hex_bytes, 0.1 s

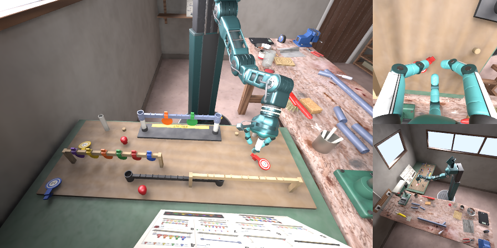R 276 526 410, 2 100 2, 39 -2 92, 30, tips 0 -23 152, 20 12 152, -20 12 153. Base. Camera 612, 0 71 71, 100 -1 0

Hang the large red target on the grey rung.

7FE80680F80381A7DBCC1800800800800800800800800800800800800
